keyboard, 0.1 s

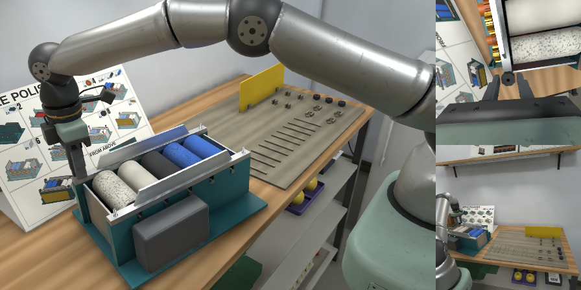R -294 435 628, 0 100 0, 59 0 -80, 33. Base. Camera 1408, 0 52 86, 100 0 0

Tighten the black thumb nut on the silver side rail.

> q1 z7
